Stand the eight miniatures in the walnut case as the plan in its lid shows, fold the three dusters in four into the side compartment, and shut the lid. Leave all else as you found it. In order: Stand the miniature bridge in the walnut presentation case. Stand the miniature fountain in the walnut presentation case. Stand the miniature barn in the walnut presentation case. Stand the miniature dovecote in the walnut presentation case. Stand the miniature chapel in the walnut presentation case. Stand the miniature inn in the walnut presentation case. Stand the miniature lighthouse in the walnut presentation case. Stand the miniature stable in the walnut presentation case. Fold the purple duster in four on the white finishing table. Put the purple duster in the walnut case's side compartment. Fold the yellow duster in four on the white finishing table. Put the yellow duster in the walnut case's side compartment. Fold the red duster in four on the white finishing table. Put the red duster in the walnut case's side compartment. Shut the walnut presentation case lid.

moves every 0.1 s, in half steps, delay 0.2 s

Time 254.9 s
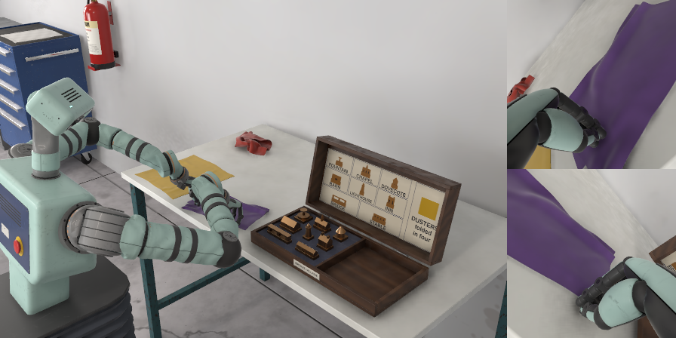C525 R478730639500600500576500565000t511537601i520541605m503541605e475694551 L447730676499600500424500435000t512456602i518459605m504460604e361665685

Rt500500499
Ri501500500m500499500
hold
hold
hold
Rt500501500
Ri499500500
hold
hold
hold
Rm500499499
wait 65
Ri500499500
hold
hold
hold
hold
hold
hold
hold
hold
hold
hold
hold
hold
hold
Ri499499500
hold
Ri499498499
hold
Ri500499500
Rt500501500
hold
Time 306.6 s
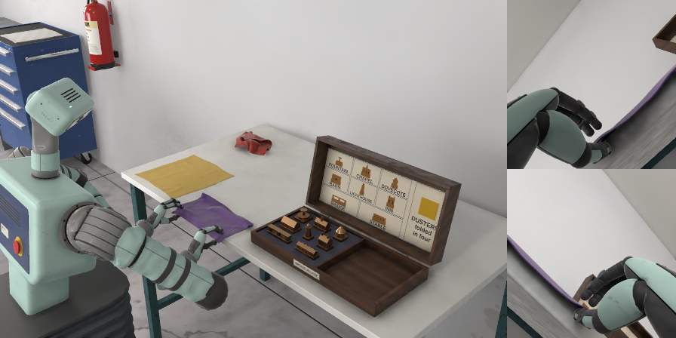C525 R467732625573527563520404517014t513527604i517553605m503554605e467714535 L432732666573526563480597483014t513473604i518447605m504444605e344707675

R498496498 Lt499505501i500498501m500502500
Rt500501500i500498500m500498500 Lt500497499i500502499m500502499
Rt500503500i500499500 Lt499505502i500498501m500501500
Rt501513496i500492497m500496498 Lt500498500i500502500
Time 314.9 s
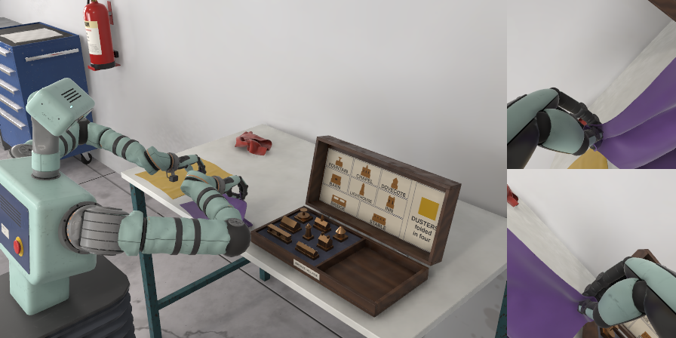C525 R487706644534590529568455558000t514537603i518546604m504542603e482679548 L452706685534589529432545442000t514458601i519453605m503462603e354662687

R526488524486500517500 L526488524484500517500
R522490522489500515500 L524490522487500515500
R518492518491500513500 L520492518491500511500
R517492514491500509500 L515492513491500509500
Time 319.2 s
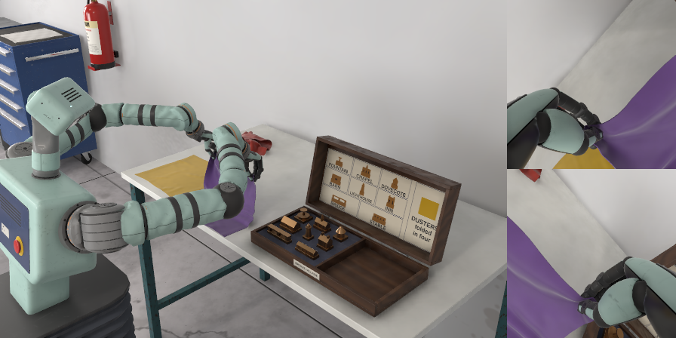C525 R496697653503600503575496566000t514538603i518546604m504541603e478667562 L462697695504600503424505435000t514458601i519453605m503462603e367653682

R502528504509500491500 L502528504509500489500e498518504
R494528495511500487500e505522488 L492528497511500489500
R487528487511500487500 L485526489511500487500
R478522482511500489500 L480522482511500487500
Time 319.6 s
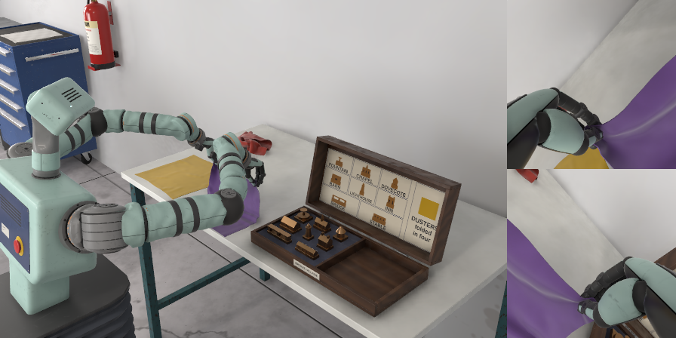C525 R497704655510599509575487565000t514538603i518546604m504541603e478672560 L463704697511599509425514436000t514458601i519453605m503462603e365657683

R474520478509500489500 L476520480509500489500
R476518478509500489500 L474518478509500489500
R476518478509500491500 L476518478509500489500
R476516478509500491500 L476518478509500491500
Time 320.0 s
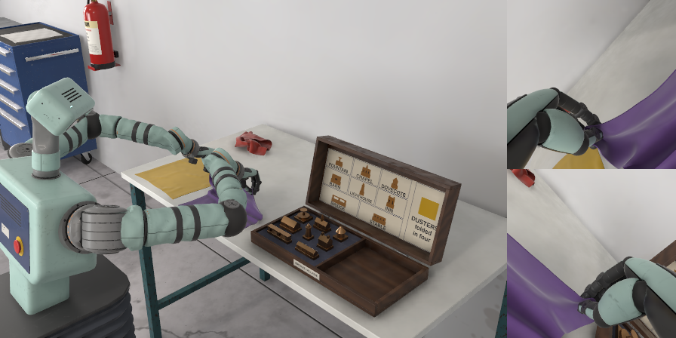C525 R493709652519597517573474563000t514538603i518546604m504541603e480677554 L459709693520596517427526437000t514458601i519453605m503462603e360661686

R474516478509500491500 L474516478509500491500
R474516478509500489500 L474514478509500491500
R476516478509500489500 L474516478509500489500
R476518478509500491500e499520486 L476518478509500489500
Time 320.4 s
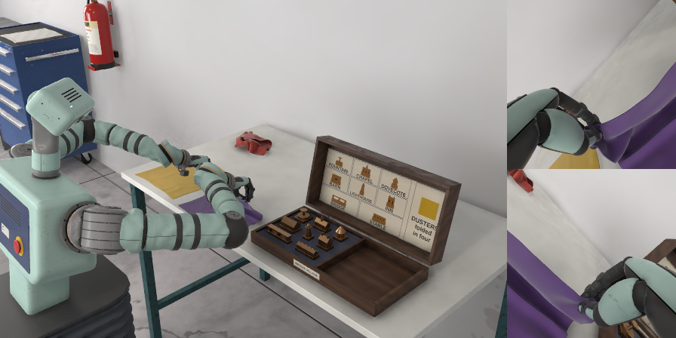C525 R488713647526594524571465561000t514538603i518546604m504541603e480683549 L454714689528593524429536439000t514458601i519453605m503462603e355665687

R474518478509500491500 L476518478509500491500
R474516478509500489500 L474516478509500491500e488522501
R474516478509500489500 L474516478509500489500e488522499
R474516478509500489500 L474516478509500489500
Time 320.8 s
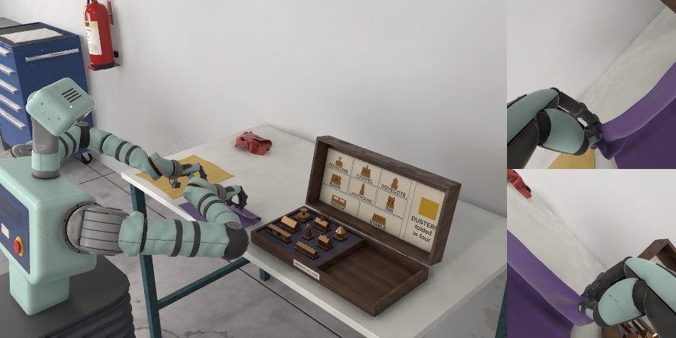C525 R483717643534589530567455559000t514538603i518546604m504541603e480688545 L449718685535589530432546442000t514458601i519453605m503462603e351671688

R474516478509500489500 L474516476509500489500
R474516478509500489500 L476516476509500489500
R476516478509502489500 L476516478511500489500
R478516480509502489500 L478516480511500489500
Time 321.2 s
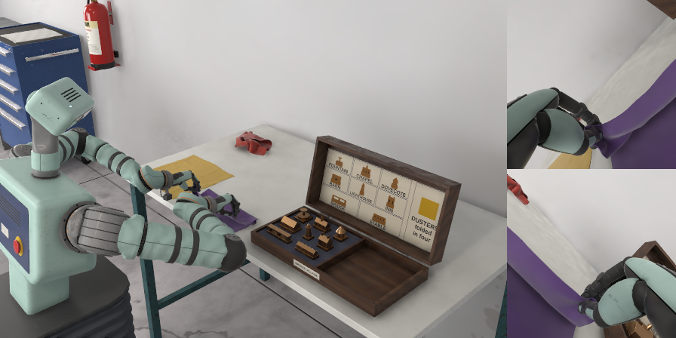C525 R478721638541584536563445555000t514538603i518546604m504541603e478694542 L444721680542583536437555446000t514458601i519453605m503462603e347678687

R482512482509500489500e495516491 L480514482509500491500
R483508484507500491500 L483510484507500493500
R485508487507500495500 L487506487505500492500
R489506491504500496500 L489504489505500494500
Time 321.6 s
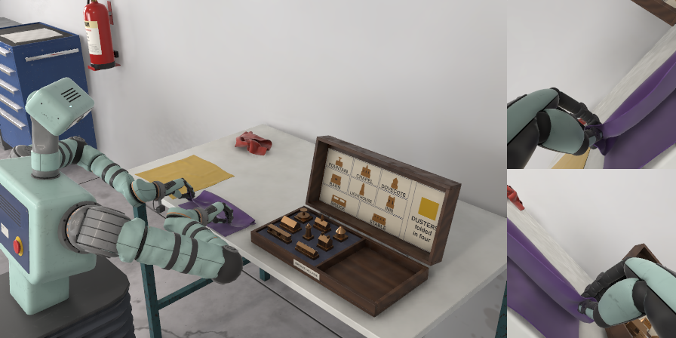C525 R473725635548577541559437551000t514538603i518546604m504541603e476699540 L440725677548577542441564450000t514458601i519453605m503462603e345684686

R493502493502500496500t503526485 L493502493504500496500
R494500495 L494500495
hold
hold
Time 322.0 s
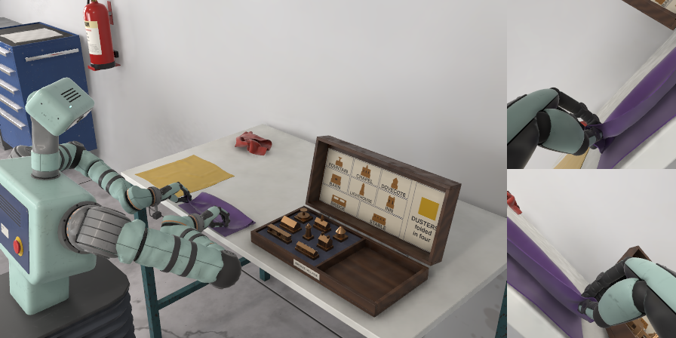C525 R471726633550575543557434549000t514538603i518546604m504541603e475701539 L438726675551574544444567452000t514458601i519453605m503462603e344687686

hold
R498496496t503524487i499482491m500495497 Lt502480488i497520490m501506496
R496496496t501512494i499490496m499500499 L496496496t501492496i498512495m500500499e504494500
R496496496t500496501i500501500m499507502 Lt499509502i498501499m500491501
R496496496t499492502i501503501m499507503 L494496495t498511503i499500500m500491502
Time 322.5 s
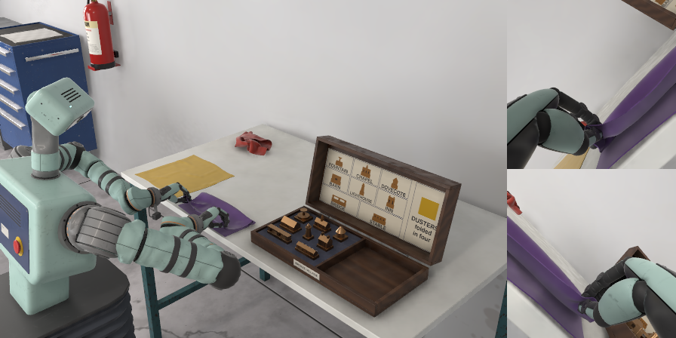C525 R471726633550575543557434549000t513538603i517546605m504542603e475701539 L437726675551574544444567452000t514458601i519452605m503462603e344686686

R496496496t499485502i501509501m500513503 Lt498519503i498495500m500486502
R496494498t499491501i500504501m500506501 L496494498t498515503i499499500m501489502
R496494498t500491500i500507500m500507500 L498494496t499512501i499494500m500490501
R496494496t500499500i500501500m500500499 L498494496t500502500i500498500m500498500
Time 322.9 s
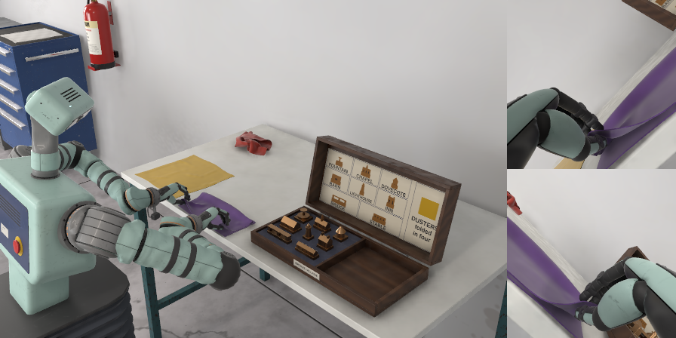C525 R471726632550575543557434549014t512526605i518552606m503553606e475701538 L437726674551574544444567452011t512473604i517449605m503449605e343686686

R496494496t500495500i500506500m500505500 L496494496t501505500i500493500m500495500
R495494493t500495500i500505500m500505500 L493494493t501505500i501494500m500495500
R489496491 L489496491t500505500m500495500
R487496489 L487496489i500497500
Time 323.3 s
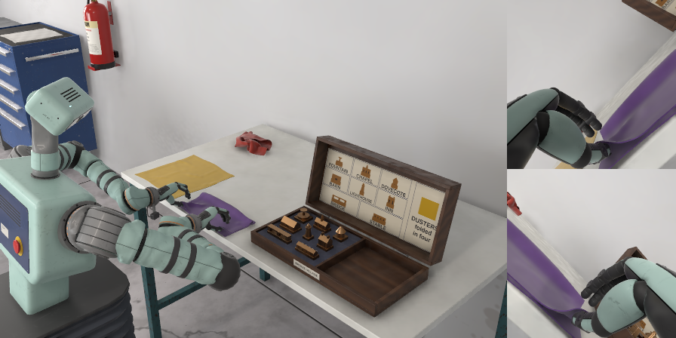C525 R470725632550575543557434549023t512522605i518557606m503557606e475702538 L436725673551574544444567452023t513478605i517443606m504443606e343686686

R491496491 Lt500501500
L496496496
hold
hold
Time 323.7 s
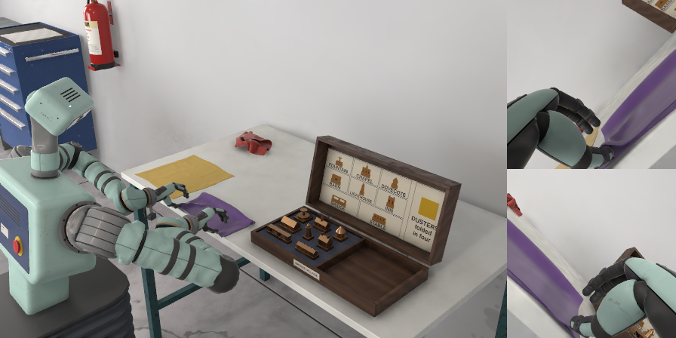C525 R468725630550575543557434549028t512519604i518559606m503559606e474703537 L434725672551574544444567452028t513481605i518440606m504440605e342687686

R493494493 L493494493
R485492489498500502500i500501500m500501500 L485492487498500502500
R479488484495498506500e504498498 L475486484493500505500
R477482484493494509500t500498500i500502500m500502500 L471480485491500509500t500501500i500499500m500498500e489480507
R484474495487490513500 L476474494489500513500e489464511
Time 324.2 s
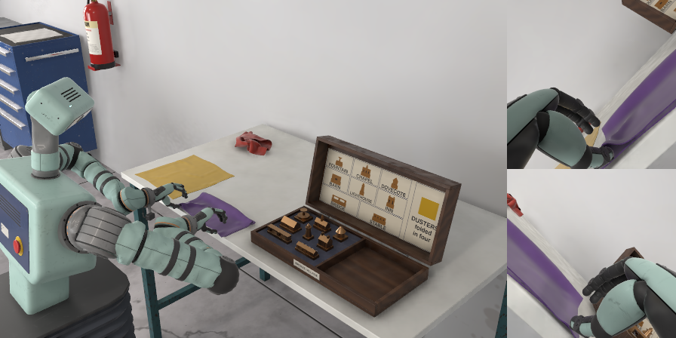C525 R466724629549576542557435550028t512519604i518560606m503560606e474703537 L432724670550575543443566451028t513481605i518440606m504440605e340686686

R492470503480484516500t500498500i500502500m500502500 L482468504486500517500t500502500i500498500
R493468507480482518500 L483466509486500519500t500502500i500498500m500499500
R493468507480482518500t500498500i500502500m500502500 L483466511486500519500t500502500i500498500m500499500
R493470509480478516500 L485468511486500517500t500502500i500498500m500498500
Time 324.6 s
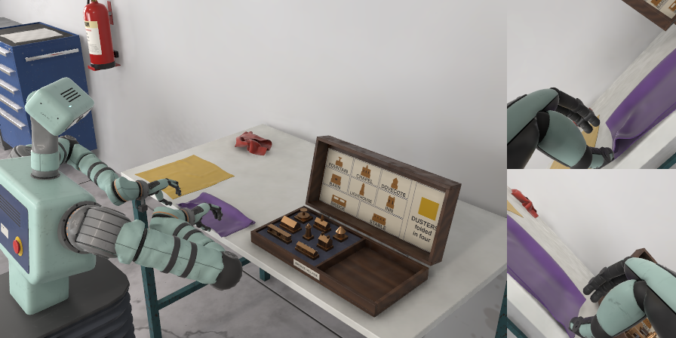C525 R463720628537585538558447562032t512517604i518562606m503562606e478696537 L427719670542584535436555445031t512482605i518439606m503438606e337678688

R495474514481476514500t500498500i500502500m500502500 L485468513487500515500t500502500
R498478518485472509500t501498500i500502500m500502500 L487474515489500513500i500498500m500498500
R502482520488470505500t501498500 L491478515491500509500t500502500m500498500
R502486522490468505500t500497500i500502500m500502500 L492480517493500509500
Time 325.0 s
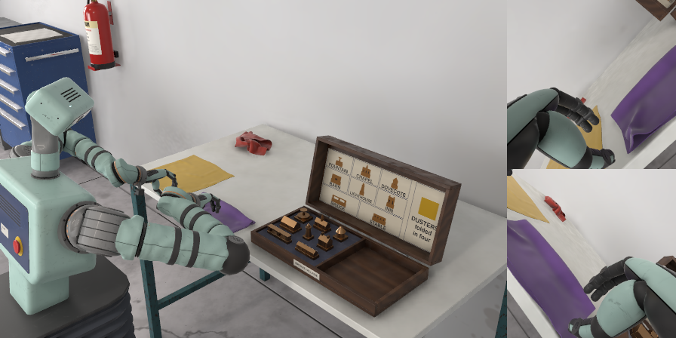C525 R461714631521593529552464578036t512516604i518564606m503564606e482686537 L424713673531591526431541441035t512484605i518437606m503437606e333668690

R502486522490468503500 L492480517493500509500t500502500i500498500
R502486522490468503500t500497500i500502500m500502500 L492480517491500509500m500499500
R502488522490468503500i500502500 L490480517491498509500t500502500m500499500
R502488522490468503500t500498500i500502500m500502500 L491480515493498507500
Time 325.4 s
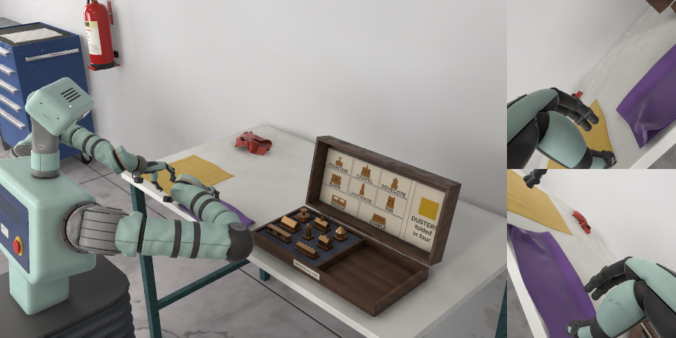C525 R462712636512596525532473591040t513513604i518566606m503566606e484678538 L422710677524595521428532439038t512486605i518435606m503435606e329662690

R502486522490470503500t500498500i500502500m500502500 L493482515493500507500t501502500i500499500m500498500
R502486522490470503500t500498500i500502500m500502500 L492482517493500509500
R500486522490468503500t500498500i500502500m500502500 L492480517493500509500t500502500i500498500
R500486522490468503500t500498500i500502500m500502500 L492480517493500509500t500501500
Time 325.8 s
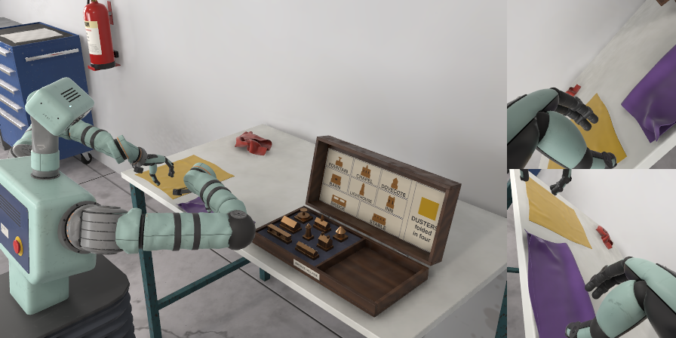C525 R462710641505598519510481598045t513511604i518568606m503568606e485671542 L420706680518597515426524437041t512488605i518434606m503433606e327657689

R502488522492468503500t500498500i500502500m500502500 L490482517493500507500t500502500i500498500m500499500
R502492524494468501500t500498500i500502500m500502500 L492482517493500507500t500501500
R502494526494468499500t500498500i500502500m500502500 L494482518493500507500t500501500m500498500
R499496528496468498500t500498500i500502500m500502500 L494482520493500507500t500501500i500499500
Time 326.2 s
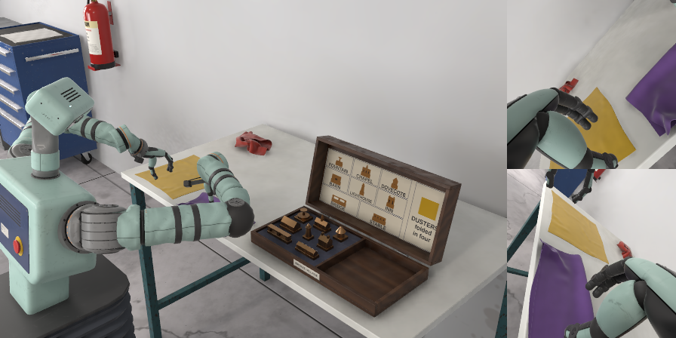C525 R462708647498599512486488598049t512509604i518570606m503570606e483668548 L418703685512599510425515436044t513489605i518432606m503432606e324653689

R499498528498466498500t500497500i500502500m500502500 L494482522495500506500i500499500e496484498
R502500526498466498500i500502500m500502500 L494484522495500506500t500501500
R502500526498468498500t500497500i500502500m500503500 L494484520495500506500t500501500i500499500m500499500
R500498524498470498500i500502500 L494484518495500506500t500501500
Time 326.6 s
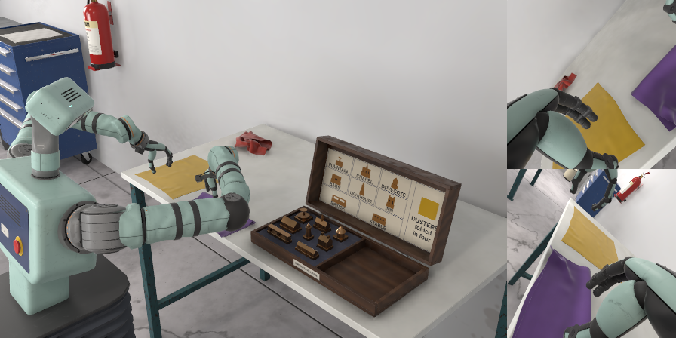C525 R462708653497600508462492592054t512506604i518572606m503572606e480670557 L417700689507600505424508435047t513490605i518431606m503431606e323650688

R500498522498474498500i500502500 L495484516495500506500t500501500i500499500
R500500518498478498500 L497486514496500504500
R499498514498482498500t500499500m500501500 L497490510498500504500
R499498510500486498500 L497492506
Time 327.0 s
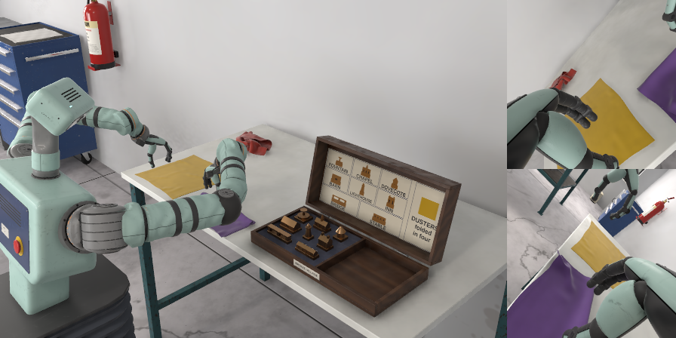C525 R463709659496600505443494582058t512504604i518575606m503575606e474671567 L416697694502600501424503435048t513491605i518430606m503430606e322648688

R499498506500490500500 L498494504500500502500
hold
hold
L500496498500500500500
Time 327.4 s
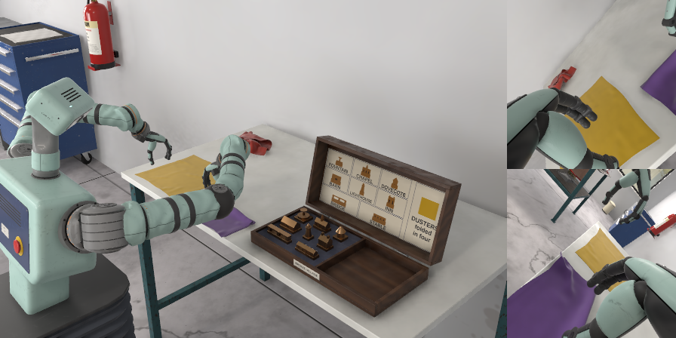C525 R463709661496600504435494576059t512504605i518575606m503575606e471671572 L415696696500600500424500435048t512491605i518430606m503430606e323648688

hold
hold
L498496496
R500496496
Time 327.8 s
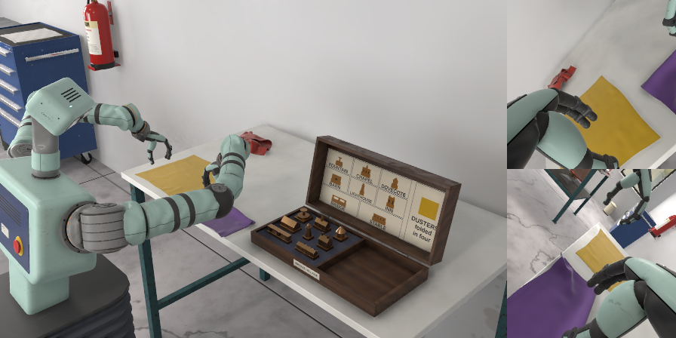C525 R463709661496600504435494576059t512503605i518575606m503575606e471671572 L415696696500600500424500435048t512491605i518430606m503430606e323648688

hold
R500496496
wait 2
R498502496
R498510496
R498518496500498498500
